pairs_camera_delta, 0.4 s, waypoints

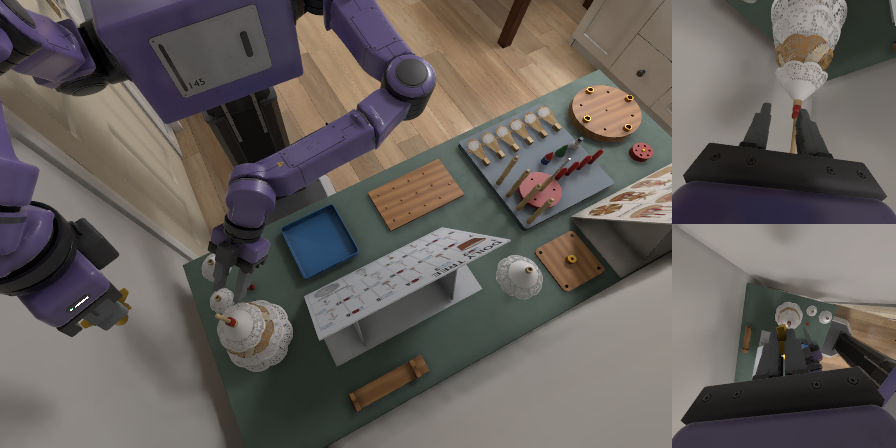R -245 90 395, -7 52 85, -77 -57 28, 10. L -202 123 711, -30 85 43, 88 42 -23, 36. Camera 973, -6 -39 -92

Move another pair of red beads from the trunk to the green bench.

R: position x=+0 y=+0 z=+0 grip=-10 | L: position x=+5 y=+36 z=-17 rotation rx=-0.8 ry=-2.2 rz=-5.5
